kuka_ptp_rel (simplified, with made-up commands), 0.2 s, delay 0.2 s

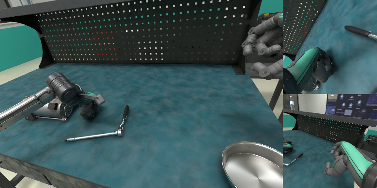R joints 117 63 -74 120 81 -46 59, 561 -68 1040, 18 59 -78, 91 20 36, 17, tips 17 25 107, 17 70 108, 6 44 74, -10 40 66, -21 39 60. L joints 63 70 -40 106 48 -75 28, 601 401 799, -2 24 -97, -100 -6 0, 0, tips 16 -38 105, 19 -56 108, 7 -44 67, -10 -41 60, -22 -40 54. Torso joints 109. Head 19 13. Camera 234 30 1158, 80 32 -51, 31 -95 -10

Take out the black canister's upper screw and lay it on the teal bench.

R: GRIP(17.2)
L: GRIP(11.4)
L: SET_middle({middle_x -1.0, middle_y 0.1, middle_z 2.8})
L: SET_ring({ring_x 0.0, ring_y 0.1, ring_z 1.4})
L: SET_little({little_x 0.0, little_y 0.0, little_z 1.2})
